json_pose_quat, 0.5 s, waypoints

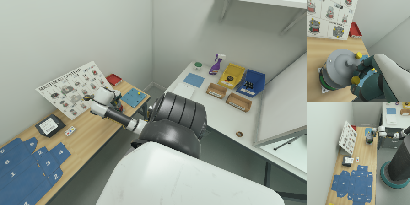R 422 -367 971, 0 0 -100, 47 -88 0, 21, tips 17 29 124, 25 64 125, 5 65 125, -10 43 56, -22 42 51. Base. Head -69 54. Camera 18 -71 1553, 22 -55 -81, -93 -37 0
{"arm": {"position": [0.422, -0.367, 0.971], "rotation": [0.000, -0.970, -0.244, 0.001], "gripper": 0.021, "thumb": [0.017, 0.029, 0.124], "index": [0.025, 0.064, 0.125], "middle": [0.005, 0.065, 0.125], "ring": [-0.010, 0.043, 0.056], "little": [-0.022, 0.042, 0.051]}, "base": [0.000, 0.000, 0.000], "head": [-1.196, 0.940]}

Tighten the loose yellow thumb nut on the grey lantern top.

{"arm": {"position": [0.425, -0.368, 0.972], "rotation": [0.002, -0.720, -0.694, 0.000], "little": [-0.021, 0.042, 0.051]}, "head": [-1.195, 0.940]}
